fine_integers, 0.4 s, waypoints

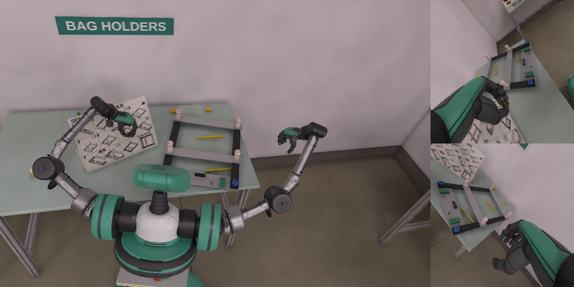R 475 -521 356, 0 1 -100, 83 56 1, 45, tips 15 17 124, 21 76 125, 4 76 125, -13 77 122, -28 79 109. L 481 217 305, 1 2 -100, -48 88 1, 9, tips 15 -35 124, 24 -60 125, 6 -59 125, -10 -42 56, -22 -42 51. Base. Camera -580 -136 1401, 70 -4 -72, 6 -99 11
47500,-52149,35550,-14657,-27783,-99,4453,1505,1684,12428,2102,7640,12503,360,7635,12513,-1295,7680,12197,-2765,7882,10891,48087,21681,30497,-7709,30313,230,911,1503,-3522,12351,2434,-5980,12530,643,-5884,12457,-968,-4224,5605,-2185,-4177,5116,0,0,0

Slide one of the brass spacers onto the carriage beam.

47504,-52166,35538,-14650,-27781,-107,4453,1505,1685,12428,2102,7640,12503,360,7635,12513,-1295,7680,12197,-2765,7882,10890,47664,12265,30365,1127,31300,872,0,1577,-4327,12128,2294,-5489,12374,614,-5535,12286,-1056,-4200,5575,-2152,-4180,5106,1,-3,0
